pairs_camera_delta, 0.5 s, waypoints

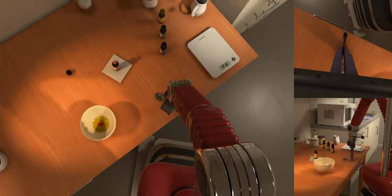R 110 33 1008, 0 21 98, -62 77 -17, 7. Camera 1008, 1 -21 -98

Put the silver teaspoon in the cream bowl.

position x=-9 y=-9 z=-61 rotation rx=-0.9 ry=+1.4 rz=-0.8 grip=-7
